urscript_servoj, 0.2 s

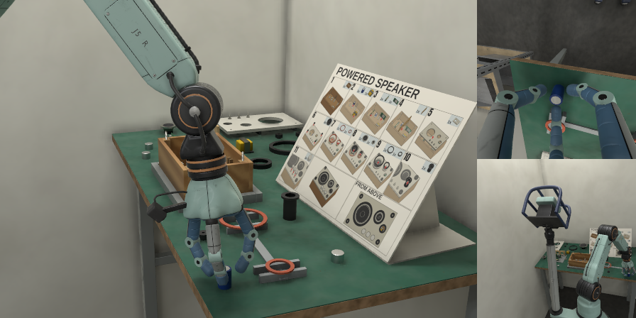R joints 27 27 106 -5 28 -87, 430 -260 31, 9 -18 -98, 42 90 -12, 37, tips 0 -27 147, 23 14 147, -23 13 147. Torso joints 209. Base. Camera 165 -1017 481, 34 89 -32, 93 -35 0
servoj([0.4631, 0.4782, 1.8546, -0.0826, 0.4881, -1.5217])
rq_move(188)
set_thumb([0.000, -0.027, 0.147])
set_index([0.023, 0.014, 0.147])
set_middle([-0.023, 0.013, 0.147])
set_torso([0.209])
set_base([0.000, 0.000, 0.0000])

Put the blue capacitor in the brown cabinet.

rq_move(207)
set_thumb([0.000, -0.022, 0.147])
set_index([0.019, 0.011, 0.147])
set_middle([-0.018, 0.010, 0.147])
